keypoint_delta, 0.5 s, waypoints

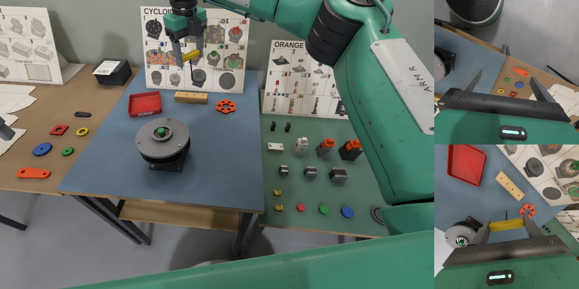R -82 281 580, 0 100 2, 69 -2 72, 71. L -444 255 231, 0 100 0, -99 0 -14, 110. Base. Camera 492, 0 77 64, 100 0 0

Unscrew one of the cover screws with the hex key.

R448479394482499563518502438 L500500500 B500500500
